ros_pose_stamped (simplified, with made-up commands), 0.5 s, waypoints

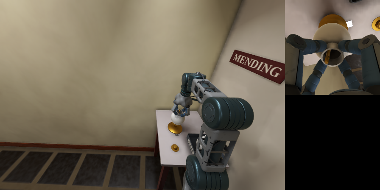R 580 -58 184, 7 0 -100, -44 90 -3, 37, tips 0 -28 156, 28 0 156, 0 28 157, -28 0 156. Base. Camera 28 168 691, 83 5 -56, 6 -100 0
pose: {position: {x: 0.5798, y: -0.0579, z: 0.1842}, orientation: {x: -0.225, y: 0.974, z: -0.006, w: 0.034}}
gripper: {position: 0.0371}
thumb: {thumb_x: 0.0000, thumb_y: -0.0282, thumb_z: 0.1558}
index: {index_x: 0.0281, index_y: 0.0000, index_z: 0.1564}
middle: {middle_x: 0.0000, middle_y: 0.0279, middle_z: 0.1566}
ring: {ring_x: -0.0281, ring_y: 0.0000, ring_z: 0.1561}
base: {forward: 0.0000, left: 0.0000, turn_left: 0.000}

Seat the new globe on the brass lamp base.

pose: {position: {x: 0.5901, y: -0.0587, z: 0.1782}, orientation: {x: -0.225, y: 0.974, z: 0.008, w: -0.002}}
gripper: {position: 0.0229}
thumb: {thumb_x: 0.0000, thumb_y: -0.0142, thumb_z: 0.1498}
index: {index_x: 0.0037, index_y: 0.0000, index_z: 0.1443}
middle: {middle_x: 0.0000, middle_y: 0.0035, middle_z: 0.1445}
ring: {ring_x: -0.0038, ring_y: 0.0000, ring_z: 0.1441}
